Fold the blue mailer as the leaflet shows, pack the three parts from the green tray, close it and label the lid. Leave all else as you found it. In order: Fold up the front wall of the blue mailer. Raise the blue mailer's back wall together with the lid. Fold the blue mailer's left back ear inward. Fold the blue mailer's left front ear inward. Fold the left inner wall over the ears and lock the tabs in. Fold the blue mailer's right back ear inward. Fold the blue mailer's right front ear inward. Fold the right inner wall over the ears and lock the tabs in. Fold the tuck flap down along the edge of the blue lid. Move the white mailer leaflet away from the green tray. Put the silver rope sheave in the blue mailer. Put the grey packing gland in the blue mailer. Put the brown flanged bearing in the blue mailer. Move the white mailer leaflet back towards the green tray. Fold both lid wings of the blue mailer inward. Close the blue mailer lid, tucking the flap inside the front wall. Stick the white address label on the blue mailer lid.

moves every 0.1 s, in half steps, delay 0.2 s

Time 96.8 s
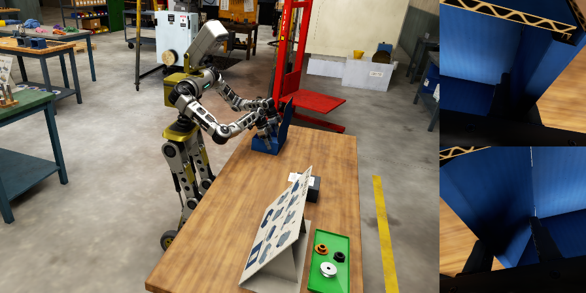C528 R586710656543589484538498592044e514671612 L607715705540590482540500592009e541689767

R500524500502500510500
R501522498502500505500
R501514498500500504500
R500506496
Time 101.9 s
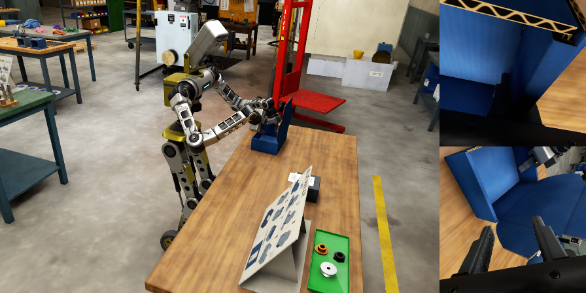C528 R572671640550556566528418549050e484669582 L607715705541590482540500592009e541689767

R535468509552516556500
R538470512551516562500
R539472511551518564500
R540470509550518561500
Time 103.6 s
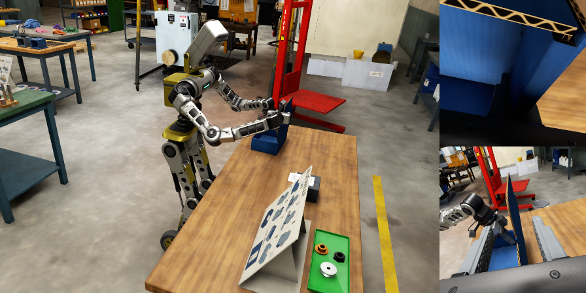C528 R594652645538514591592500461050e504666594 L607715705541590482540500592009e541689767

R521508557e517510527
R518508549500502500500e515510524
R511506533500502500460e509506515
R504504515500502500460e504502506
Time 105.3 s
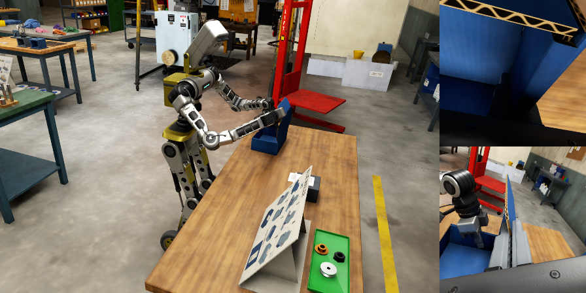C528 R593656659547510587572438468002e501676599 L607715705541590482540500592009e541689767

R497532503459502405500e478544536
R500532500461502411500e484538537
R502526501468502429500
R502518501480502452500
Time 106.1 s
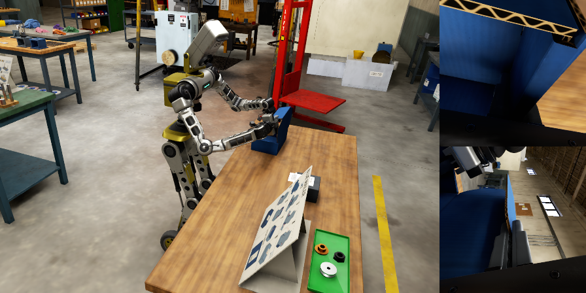C528 R590666661551496586471405512002e494690610 L607715705541589482540500592009e541689767

hold
hold
hold
R501500498501500503500
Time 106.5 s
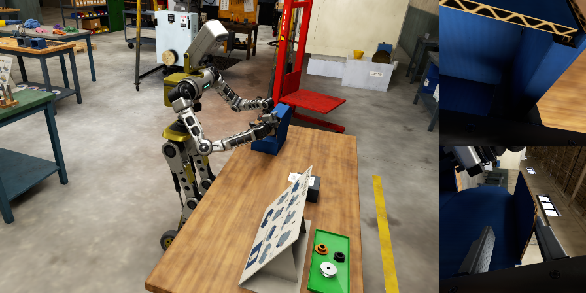C528 R590666661552495585471405513050e493690610 L607715705541589482540500592009e541689768

R494498489504500511500
R486494476509500519500
R473488457516500533500
R465484445520500544500
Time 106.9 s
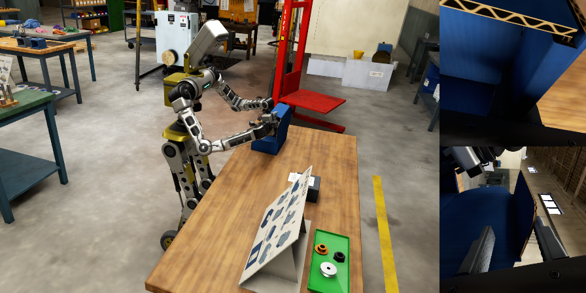C528 R589665659552496585477403510050e493690609 L607715705541589482540500592009e541689768

R470486454516500538500
R481490470510498526500
R491494485507498514500
hold
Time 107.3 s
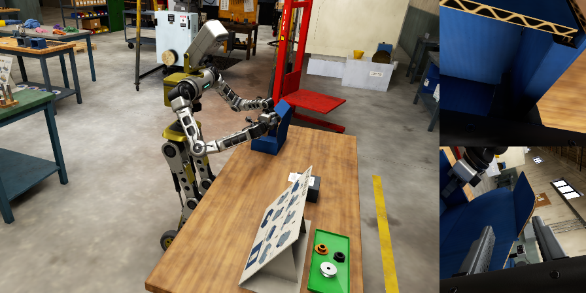C528 R583662649553501585504400498050e487688600 L607715705541589482540500592009e541689768

R501500503500500500500
R501500503
R501496498501500498490
R505474489509504495500
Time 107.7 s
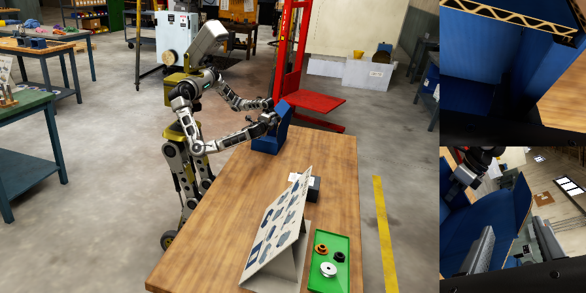C528 R582662648553501585508400496050e486687598 L607715705541589482540500592009e541689768

R507446479519510491500
R510412463531514485500
R513386447541520481500e511512525 L501502498
R512378433545522483500e515512526 L500502491500498500500
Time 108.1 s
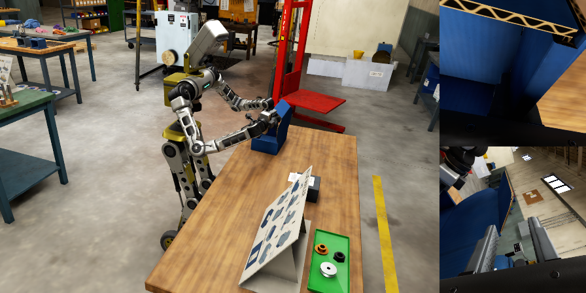C528 R583653645556490582503401486040e486687599 L607715705541589482540500592009e541689768

R510382423548524486500 L497502477
R508388412549526489500 L494502458500498500500
R506398402551526494500 L494502445500496500500
R506410391554526502500 L493502438500496500500
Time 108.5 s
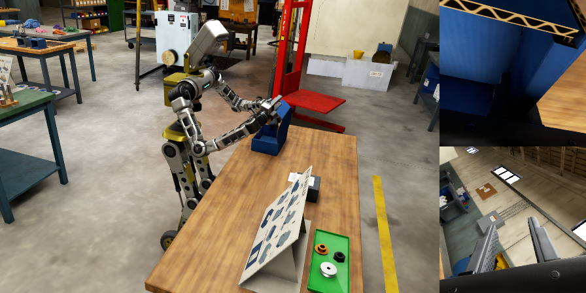C528 R586627629566457562486412454040e489689603 L607715702541589482539500592009e541689766

R506422387553526508500 L493500438500496500500e505506445
R507448405548522515500 L494500449500496500500
R506472426539516520500 L496500459
R505480434535512520500 L496500465498498499500
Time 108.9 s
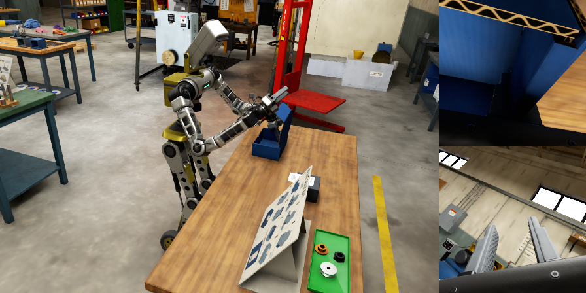C528 R587607603578442523476438425040e487682594 L605715688542589484536500593009e543690753

R504490436536510522500e437366400 L496500465
R505512443536508533500 L496500463500498500500
R504528451534506541500 L495500463500496500500
R501532459532502542500 L496500465
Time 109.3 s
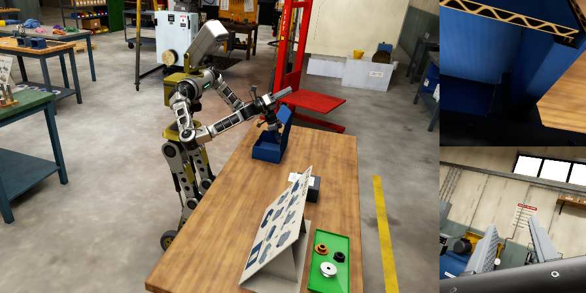C528 R588604592587451505479454414040e477662576 L604715681542589484535500594009e544690748

R497538483525496542500 L498500475500498500500
R493542506519490541500 L499500482
R490542513515488540500 L499498487
R484540517514488539500 L499498488500500500531
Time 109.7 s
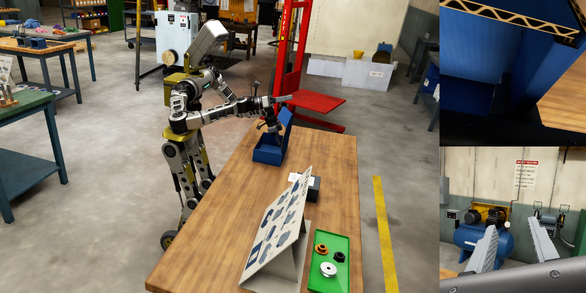C528 R588612585598480498491468406040e467640569 L603715674542589485533500594009e545689742

R478538525511486535500
R475534533506482531500
R473532532504482530500e478456506
R471532531506484531500
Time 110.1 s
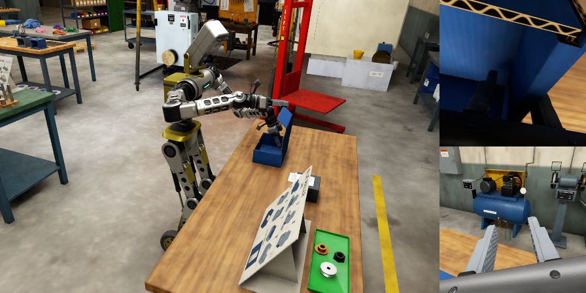C528 R583620590599507507509477403040e460627568 L603714672543589485533500594040e545688740

R461534539503478532500 L499500502
R447536551500472535500e483508499 L497498501
R437534558499468537500 L497494501
R421536561497462540500 L490478507498500499500
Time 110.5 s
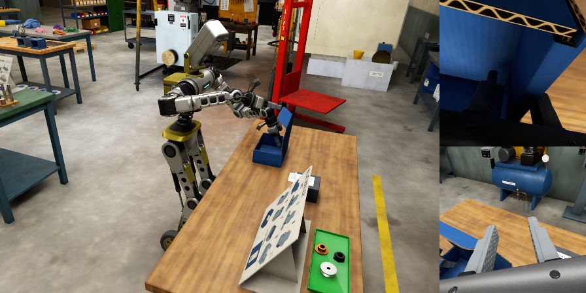C528 R576627598593530522528483405040e455621569 L603714673542589485533500594040e545688740

R396536568496452544500 L481454513497500497500
R392530562494452539500 L469434521496498498500
R410520546493460530500 L464420528493494501520e502500510
R444512528496474518500 L463416538484482511500e499502502
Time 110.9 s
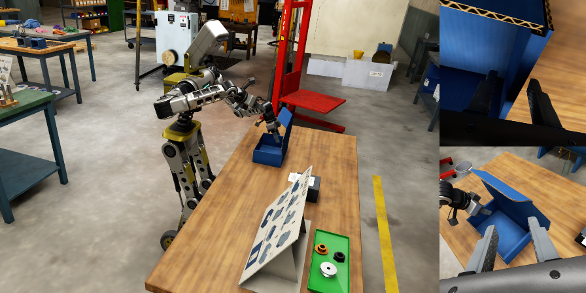C528 R556635612569556546559494419040e451623569 L600707675544588484533501594040e545688742

R478504510499490508500 L463422545472470525500
L463426549462458538500e513488521
L463430554453448547500e531470559
R502502501 L466430557449442552500e527468578
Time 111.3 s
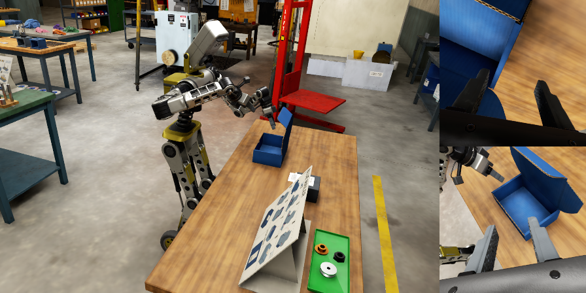C528 R546637616554564554571500430040e450624569 L591689683536590476515520597060e545689743

L467430560447440555500e512476577
R500500500 L468426558447440555500e500478585
L470426557447440555500e491474601
L470426557447442555500e476470618
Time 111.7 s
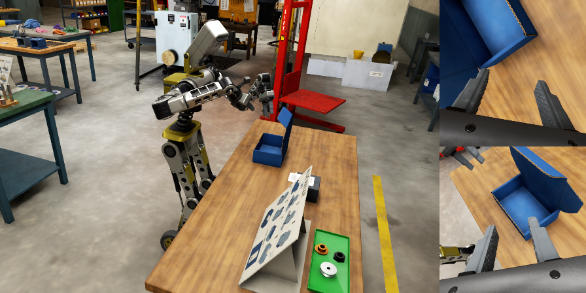C528 R546637616554564554571500429040e450624569 L584674696517586452461550577060e550683758

L473426556448444554500e461474614
L477436547456452544500e460492572
L485454533469466530500e471506531
L495476517484482517500
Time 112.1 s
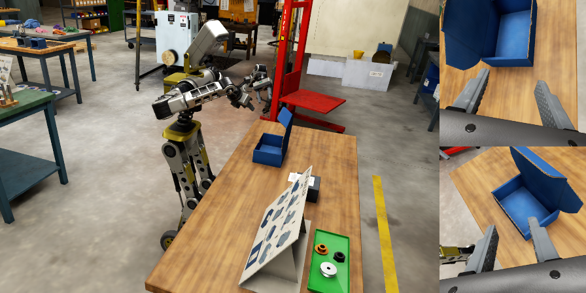C528 R546637617554564554571500429040e450624569 L578658709512568428417547530060e545677781

L499492506492494508500
hold
hold
hold
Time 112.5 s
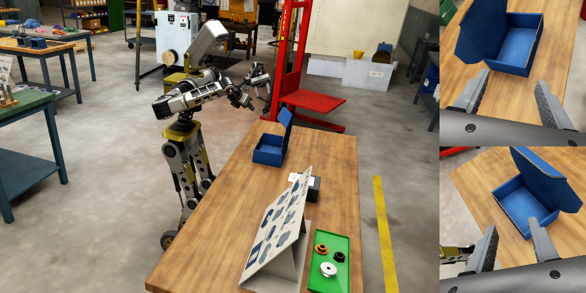C528 R546637616554564554571500429040e450624569 L576653712514561422409540514060e540679785

B500500498
B500500493
B500500487
B500500480
R498500499 L499500497 B500500473
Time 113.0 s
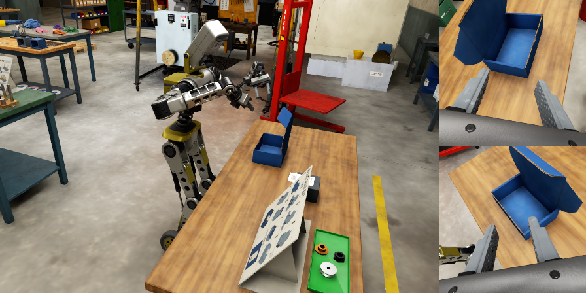C528 R545637616555564554570500429040e449624569 L576653711513561422409540515060e541679785

B500500466
B500500460
B500500454
B500500449
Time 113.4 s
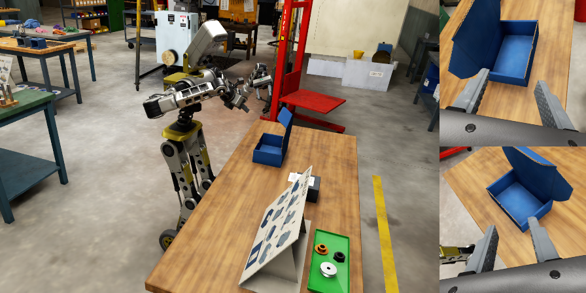C528 R538637609559564549564500423040e438624571 L577653702507561421411540523060e548679778

R499500497 B500500444
B500500439
L501500498 B500500434
B500500430
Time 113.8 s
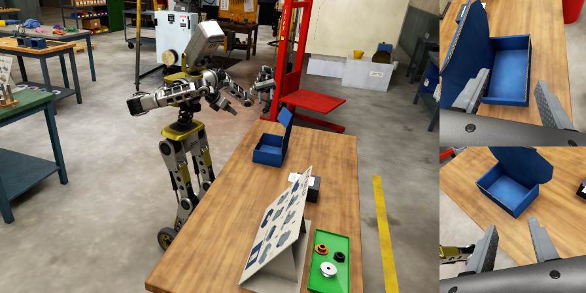C528 R521637597567564538549500413040e412624579 L575653681493561421417540538060e562679759

B500500427
B500500424
B500500422
B500500420
